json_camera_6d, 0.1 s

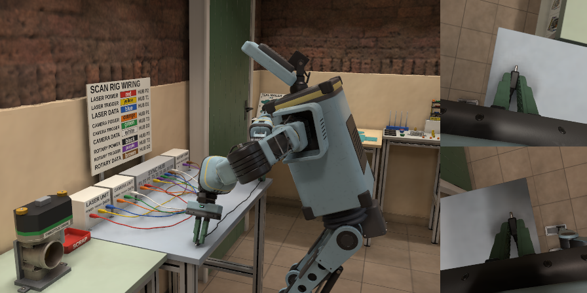R 203 155 2048, 14 79 59, 93 9 -35, 12. L -69 305 1383, -17 97 -18, -92 -10 37, 12. Base. Camera 1454, 1 -97 -23
{"right": {"position": [0.203, 0.155, 2.048], "rotation": [0.331, -0.601, 0.727, 0.933, 0.095, -0.347], "gripper": 0.012}, "left": {"position": [-0.069, 0.305, 1.383], "rotation": [-0.346, -0.227, -0.910, -0.922, -0.098, 0.375], "gripper": 0.012}, "base": [0.000, 0.000, 0.000]}

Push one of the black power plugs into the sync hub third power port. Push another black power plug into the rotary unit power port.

{"right": {"position": [0.191, 0.130, 2.044], "rotation": [0.248, -0.603, 0.759, 0.963, 0.070, -0.259], "gripper": 0.000}, "left": {"position": [-0.077, 0.278, 1.392], "rotation": [-0.417, -0.236, -0.878, -0.885, -0.115, 0.452], "gripper": 0.000}, "base": [0.000, 0.000, 0.000]}
